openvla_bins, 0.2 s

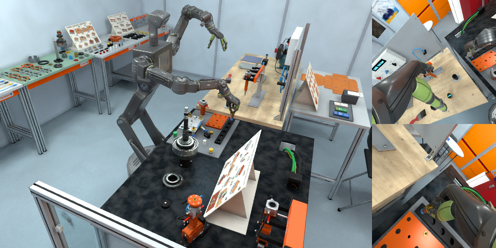R 319 -86 1812, -4 84 54, 99 12 -12, 0, tips 15 38 124, 16 57 126, 7 44 66, -10 41 58, -21 41 53. L 216 -538 1882, -3 84 54, -92 -24 32, 96, tips 15 12 123, 21 -106 124, 4 -106 125, -13 -107 122, -28 -104 102. Base. Camera 1834, 3 -84 -54

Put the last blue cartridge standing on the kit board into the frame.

129 115 120 128 128 128 1 128 128 128 128 128 128 128 128 127 128 128 127 128 129 127 128 128 128 128 128 128 255 128 128 128 128 128 128 128 128 128 128 128 128 128 128 128 128 128 128
